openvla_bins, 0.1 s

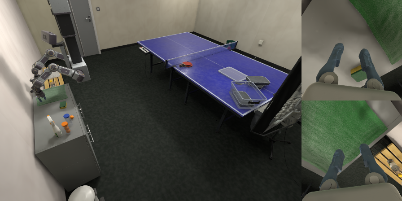R -1341 -192 1912, 2 83 56, -100 -2 7, 32. L -1175 -10 1704, -9 70 71, 45 -61 66, 32. Base. Camera 1227, 1 -76 -65

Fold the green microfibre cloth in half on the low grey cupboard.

121 131 131 127 119 119 113 119 129 133 130 137 138 113 128 128 128
